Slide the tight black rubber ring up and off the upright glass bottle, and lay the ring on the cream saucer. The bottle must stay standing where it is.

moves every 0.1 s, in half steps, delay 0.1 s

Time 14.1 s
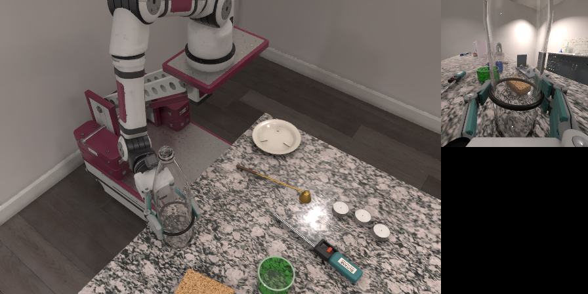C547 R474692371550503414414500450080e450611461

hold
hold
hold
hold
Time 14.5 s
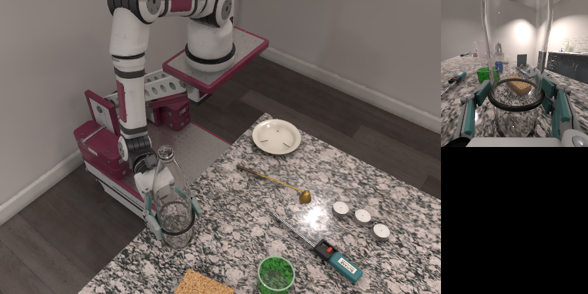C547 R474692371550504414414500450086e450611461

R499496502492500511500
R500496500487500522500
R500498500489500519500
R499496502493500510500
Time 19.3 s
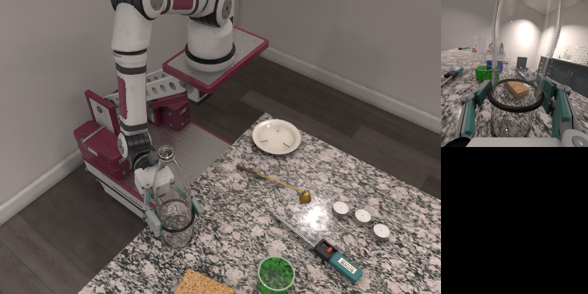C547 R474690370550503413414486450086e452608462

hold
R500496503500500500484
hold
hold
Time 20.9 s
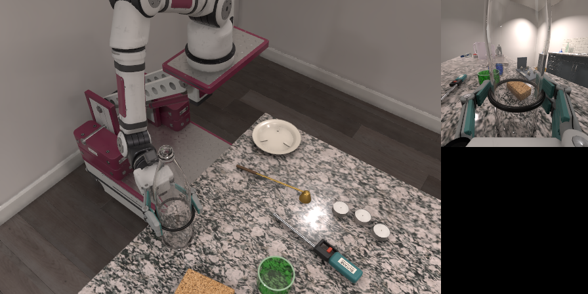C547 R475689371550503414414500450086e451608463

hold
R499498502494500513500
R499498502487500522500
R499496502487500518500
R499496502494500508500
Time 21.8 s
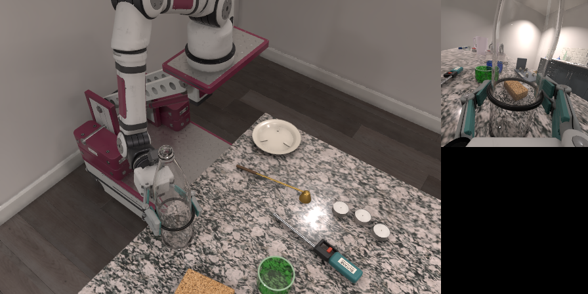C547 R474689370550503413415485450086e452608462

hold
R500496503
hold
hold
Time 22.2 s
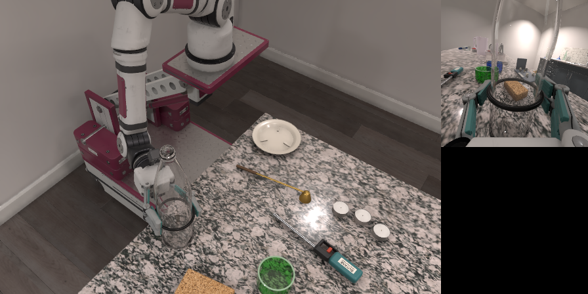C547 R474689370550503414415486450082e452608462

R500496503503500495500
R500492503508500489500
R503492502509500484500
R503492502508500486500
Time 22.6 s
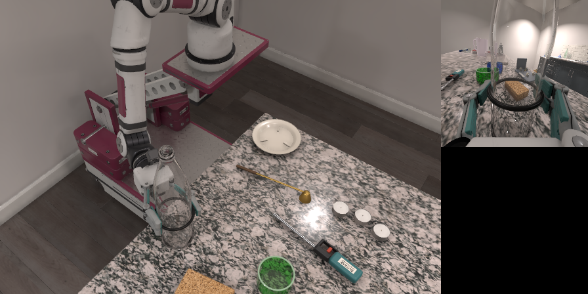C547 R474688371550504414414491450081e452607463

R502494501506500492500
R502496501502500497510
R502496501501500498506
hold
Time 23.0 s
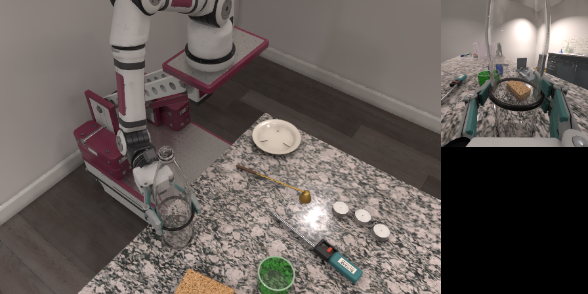C547 R474687371550504414414499450082e451607463

hold
R500496503499500502500
R499496502492500511500
R497496500485500521500
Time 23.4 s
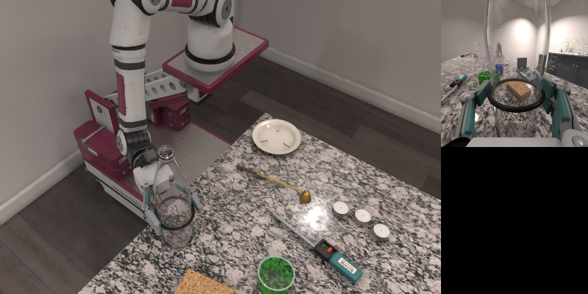C547 R475687371550504414414500450086e451607463

R499496502489500519500
R499496502496502509500
R500496503
hold
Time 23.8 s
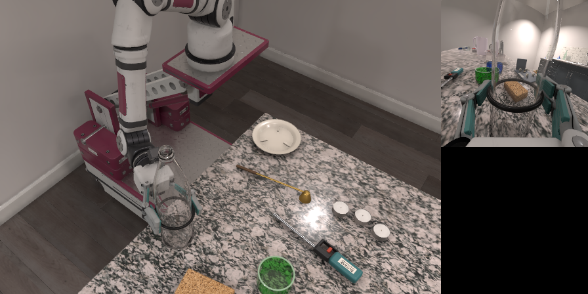C547 R474687370550504413414486450086e453606463

R500496503
R500496503497498500484
hold
R499498502500500500500
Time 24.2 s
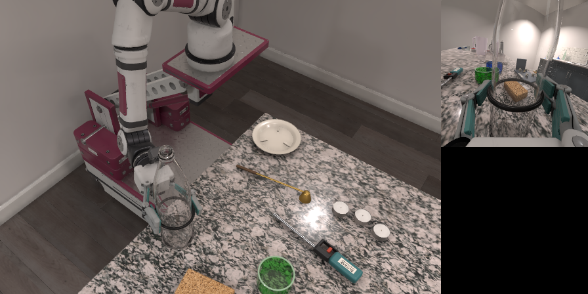C547 R474687370550503413415485450084e453607463

hold
R502498501
R502496501503500495500
R502494501508500489500
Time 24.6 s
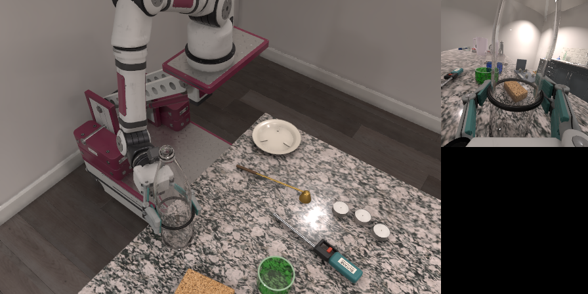C547 R474687370550503413414486450083e453607463

R500492503509500484500
R502492504509500484500
R502494501505500489500
R502494501502500497510
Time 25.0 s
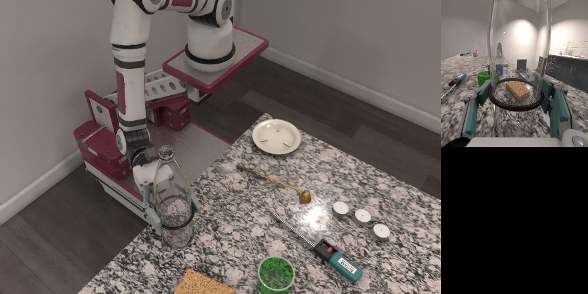C547 R474686371550503414414498450080e452606464

R502496501501500498506
hold
hold
R500496503499500502500
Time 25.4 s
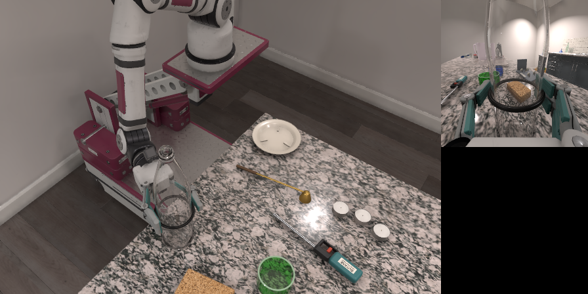C547 R474686371550504414414500450086e451606464

R499496502492500511500
R497496500487500522500
R499496502489500519500
hold
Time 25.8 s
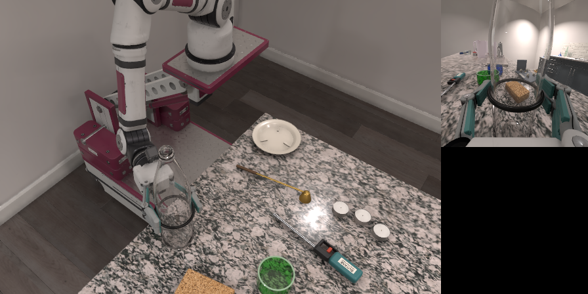C547 R474686370550504414414490450086e452606463

R500496503498500503500
hold
R499496502500500500484
hold
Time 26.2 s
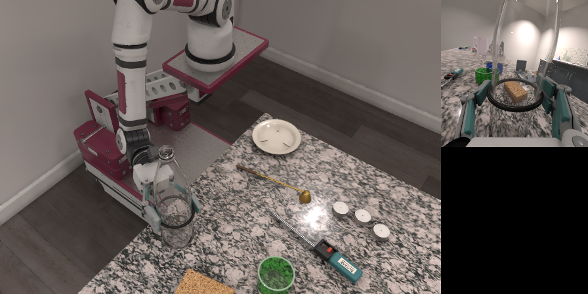C547 R474686371550504414415485450086e453606463

hold
R502496501
R502496501501502496500
R502494501504502491500
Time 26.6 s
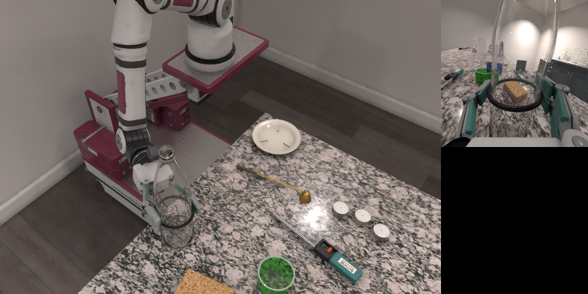C547 R474686370550504414415486450083e453606463

R500492503506500487500
R502490504509498484500
R502492501508500489500
R502494501503500495500
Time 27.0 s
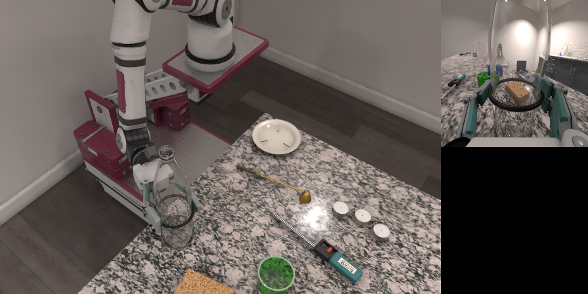C547 R474685371550503414414497450080e452605464

R502496501501500498510
R500496503501500498506
hold
R500496503
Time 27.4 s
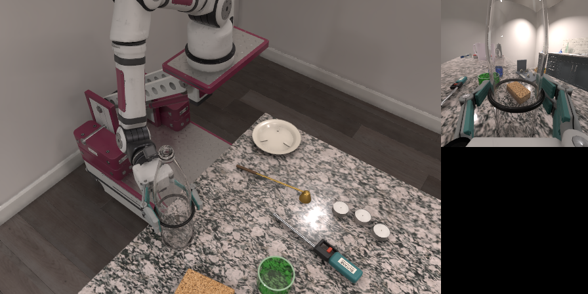C547 R474685371550504414414500450087e452605465

hold
hold
R500498500492500511500
R500500500487500522500
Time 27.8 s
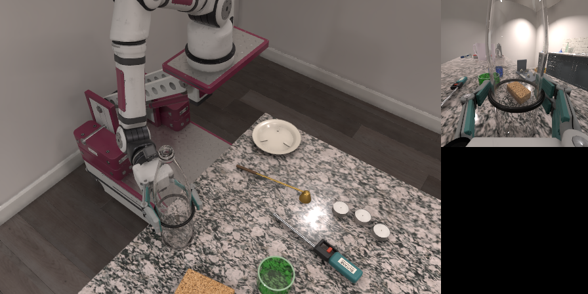C547 R474685371550504414414500450086e452605465

R499498502489500519500
R499496502493500510500
hold
hold
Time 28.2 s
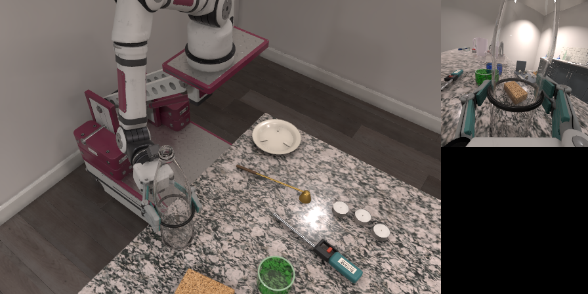C547 R474685370550504413414486450086e453605464

R500496503500500500484
hold
hold
hold
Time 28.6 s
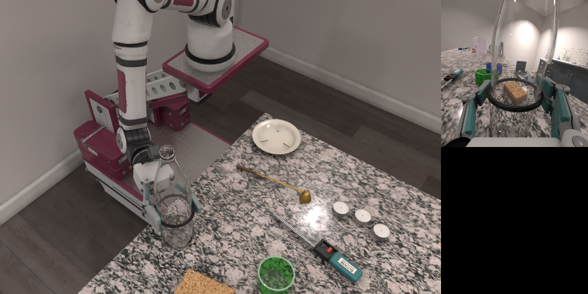C547 R474685370550504413415486450083e453605464

hold
hold
R500496503502500494500
R500492503506500487500
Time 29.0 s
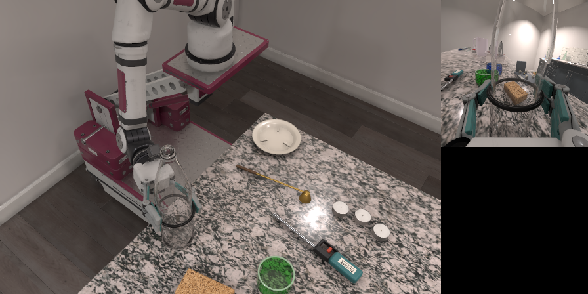C547 R474685370550504413414487450082e453605464

R502492504508500486500
R502492504508500486500
R502494501507500490500
hold
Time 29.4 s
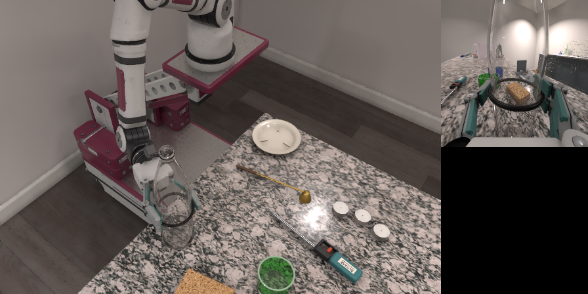C547 R474684371550503414414499450080e452604465

R503496502
hold
hold
hold
R500496503501500498510
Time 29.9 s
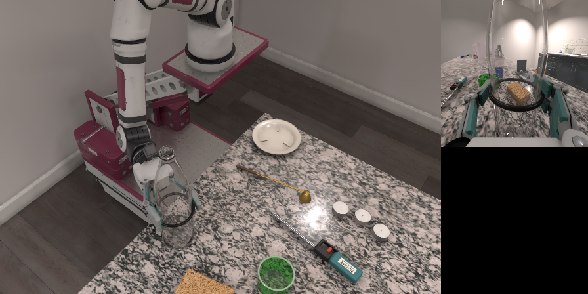C547 R475684370550504414414499450080e452604465

R500496503501500498506
hold
hold
hold
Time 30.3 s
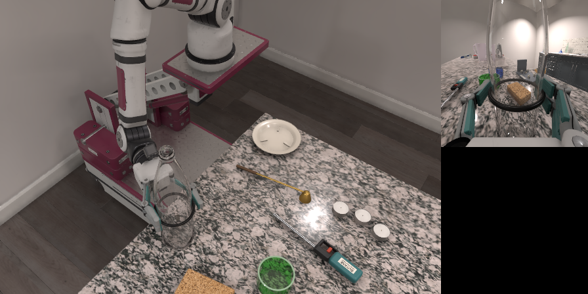C547 R475684371550504414414500450086e452604465

hold
R499496502490500510500
R497496500481500521500
R498496499486500517500
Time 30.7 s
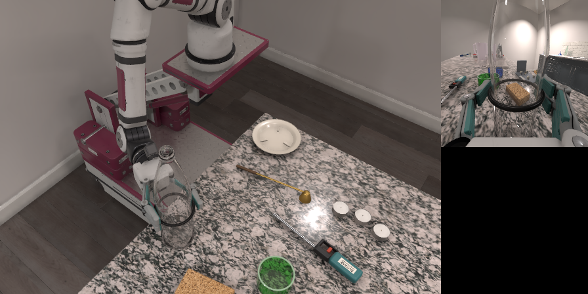C547 R475684370550502414414493450086e452604465

R499496502494500508500
R500496503498500503500
R500496503
hold
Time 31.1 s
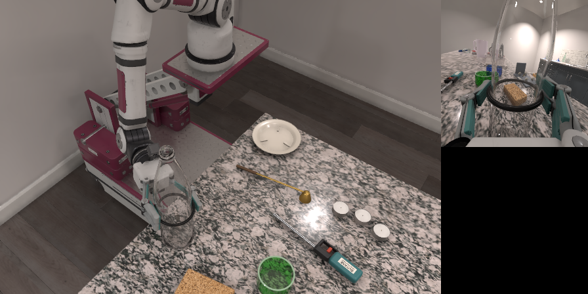C547 R474684370550501413414485450086e453605464

R500496503500500500485
hold
hold
hold
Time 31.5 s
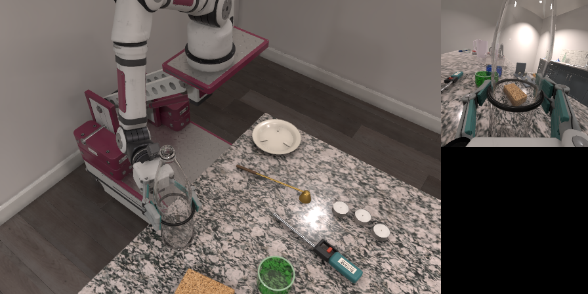C547 R474684370550501413414486450083e453605464

hold
R500494503502500494500
R500492503505500489500
R503492502508500486500
R503492502509500484500
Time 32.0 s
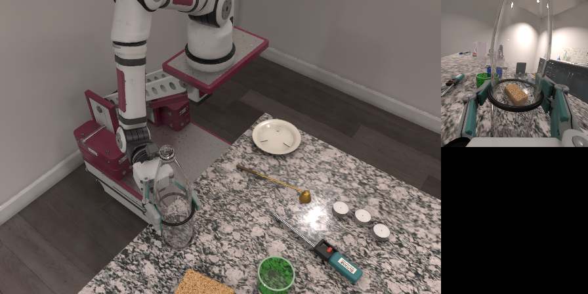C547 R474683370550501413414491450081e452605464

R502494501505500489500
R502496501
hold
hold
R502496501500500500510
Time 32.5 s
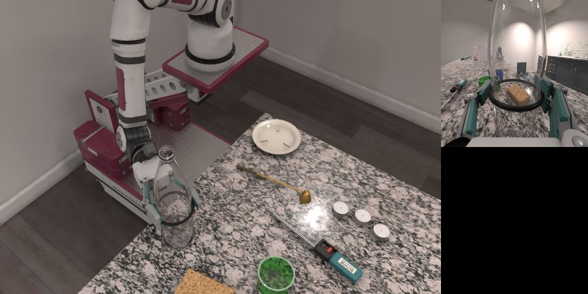C547 R475682371550501413413499450080e452604465

R502496501500500500506
hold
hold
hold
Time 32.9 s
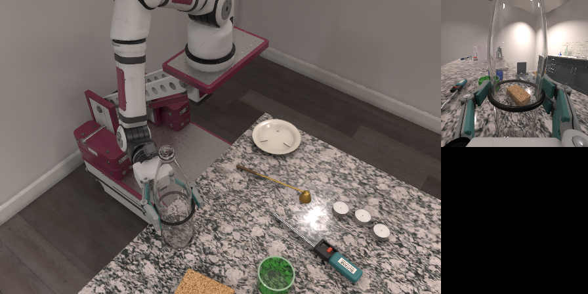C547 R475682370550501413413499450086e452604465

hold
R499496502493500510500
R499496502488500521500
R499498502489500519500
R499496502495500511500
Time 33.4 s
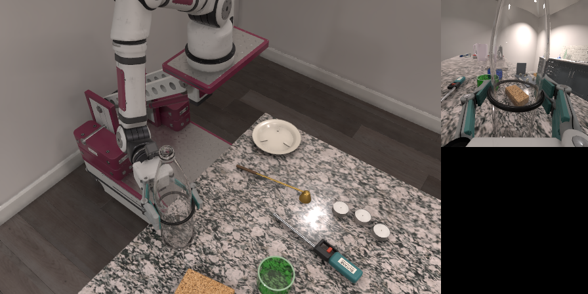C547 R475682370550501413414491450086e453604464

R499496502498500503500
hold
hold
R500496503500500500485
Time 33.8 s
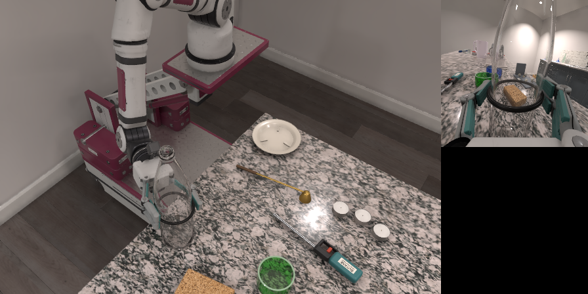C547 R474682370550501413414485450086e453604464

hold
hold
hold
hold
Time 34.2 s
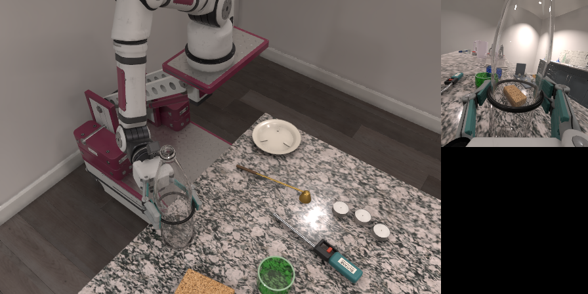C547 R474682370550501413414485450083e453604464

R500496503503500495500
R500494503505500489500
R502492504509500484500
R502492504510500482500
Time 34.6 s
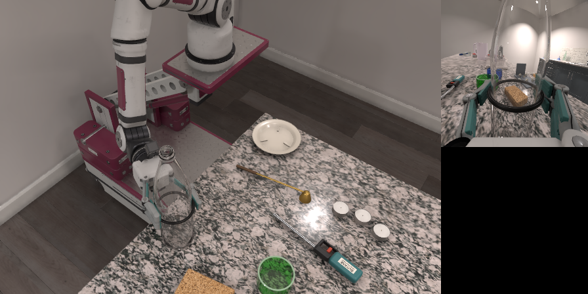C547 R474682370550501413414492450081e453604465

R503494502507500490500
hold
hold
hold
R502496501500500497510
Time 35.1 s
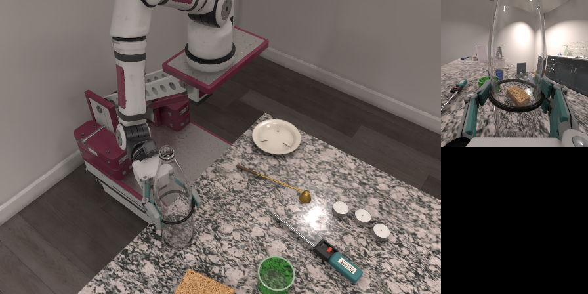C547 R475681371550501413413499450080e452603465

R502496501500500497506
hold
hold
hold
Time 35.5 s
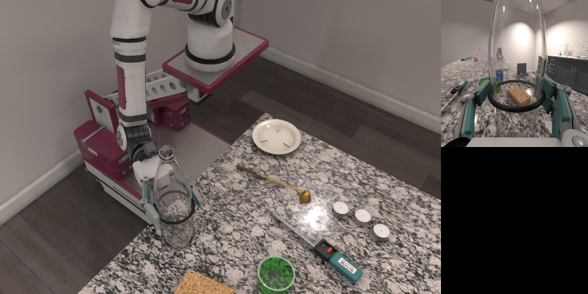C547 R475681370550501413413500450086e452603465

hold
hold
R498496503494500513500
R498496503487500522500
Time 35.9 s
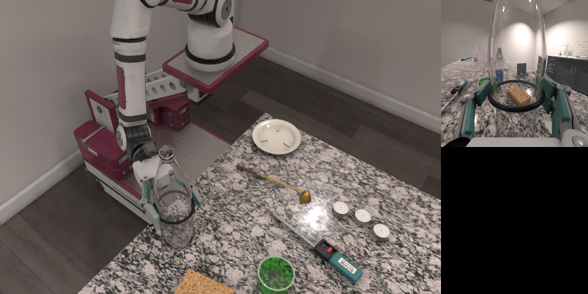C547 R475681370550501413413499450086e452603465

R499496502489500519500
R499498502496500509500
R499496502498500503500
hold
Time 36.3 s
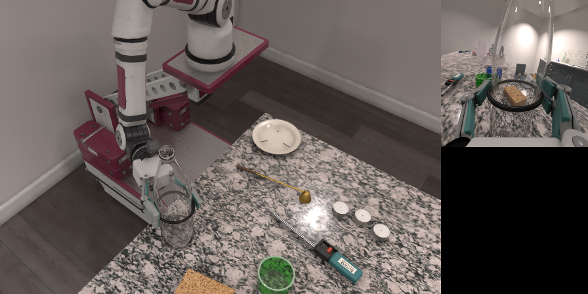C547 R474681370550501413414486450086e453603465

hold
R500496503500500500485
hold
hold
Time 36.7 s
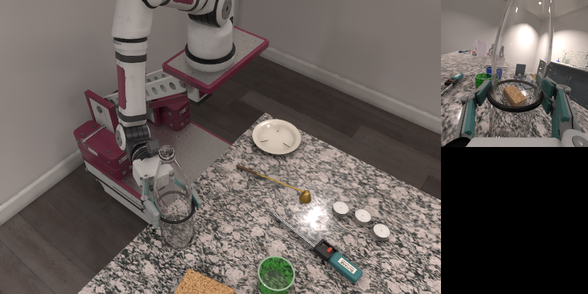C547 R474681370550501413414485450084e453603465

hold
hold
R502496501503500495500
R503492502505500489500
R502490504509500484500
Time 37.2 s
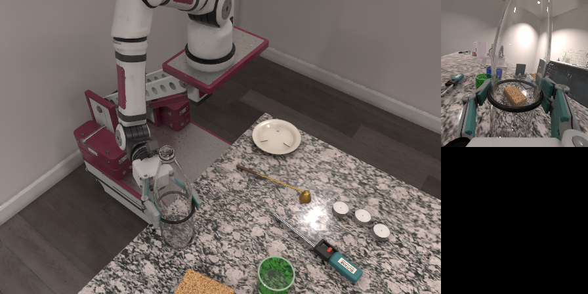C547 R474681370550501413414488450083e453603465

R502490504510500482500
R500492503506500487500
R502494501
hold
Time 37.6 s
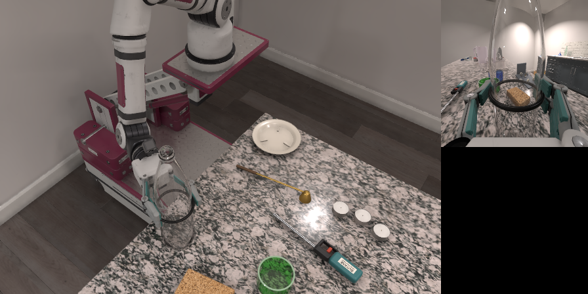C547 R474680371550501413413500450080e452602466

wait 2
R502496501500500500510
R502496501500500500506
R500496503
hold
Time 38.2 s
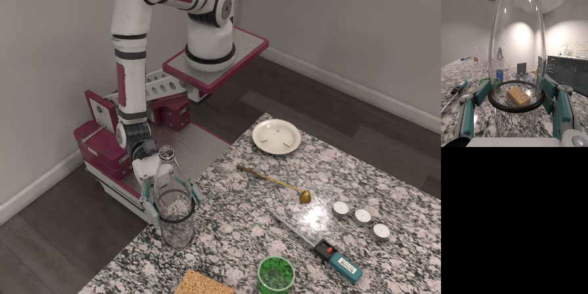C547 R475680370550501413413499450090e453602466

hold
hold
R499498502495500507500
R499500502490500515500
R500500500490500518500
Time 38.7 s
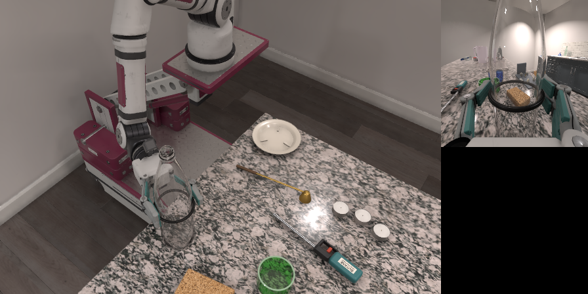C547 R475680371550501413413497450086e453602466

R499500502490500518500
R499498502491500513500
R499498502494500508500
hold
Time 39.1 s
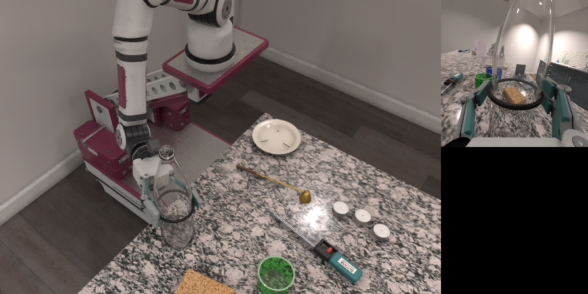C547 R474681370550501413415483451086e454603465

hold
R500496503500500500484
hold
hold
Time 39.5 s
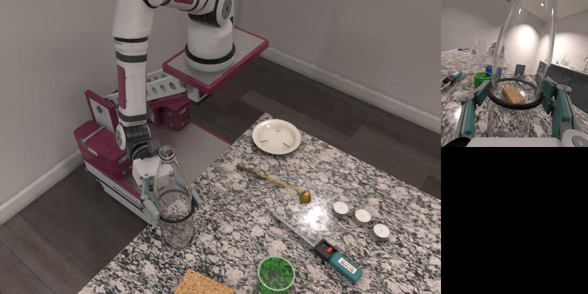C547 R474681370550501413415481451085e454603465

hold
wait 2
R503492502505500493500
R505490503508500486504
R505486503511500481500
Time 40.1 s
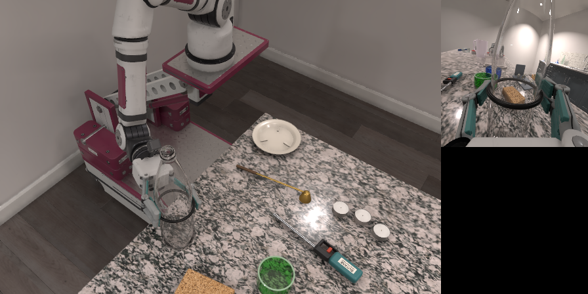C547 R474681370550501413415484451083e454602465

R500486503512500479504
R499488502508500486500
hold
R500492503
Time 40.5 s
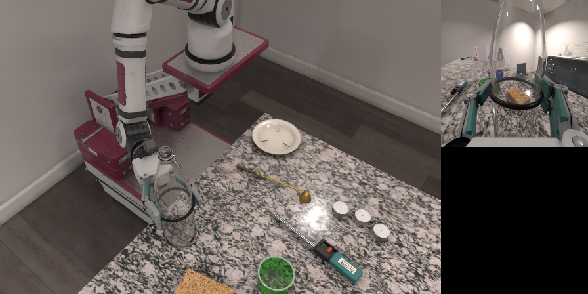C547 R475679370550502413413499450081e453601466

hold
hold
hold
R500496503498500503500
R500496503495500507500
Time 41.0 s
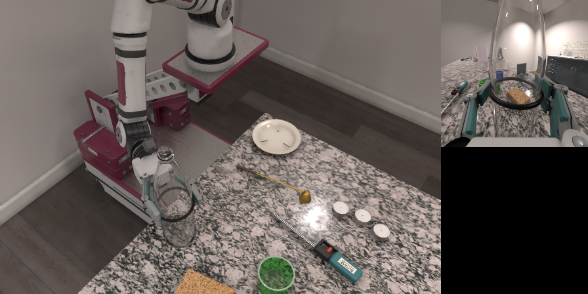C547 R475679370550501413413499450081e453601466

hold
R500496503499500502510
R499496502500500500505
hold
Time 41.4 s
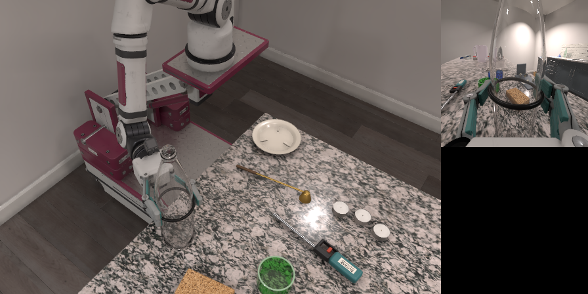C547 R475679371550501413413496450085e453601466

R500498503
hold
hold
hold
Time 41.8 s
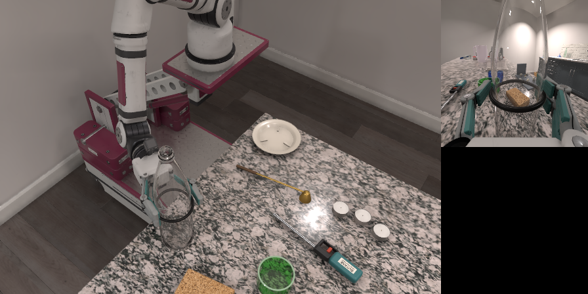C547 R475679370550501413413496450086e453601466

R497500500493500510500
R496502499489500516500
R497500498491500513500
R497498500496500509500
hold
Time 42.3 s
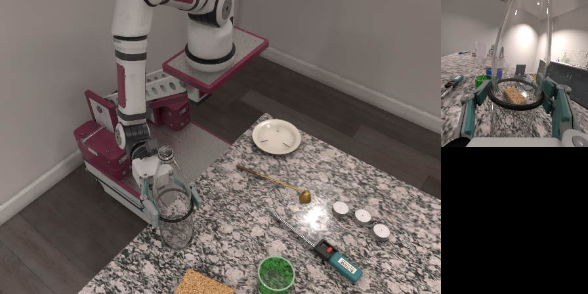C547 R474680370550501413414486451086e453602465

hold
R502496501498500499486
hold
R499496502500500500500
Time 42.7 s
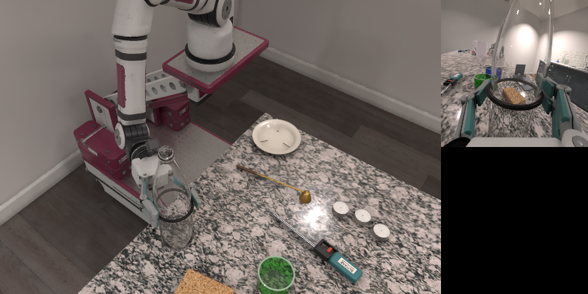C547 R474680370550501413414484451085e454602465

hold
hold
R502494504503500495500
R502492504507500490500
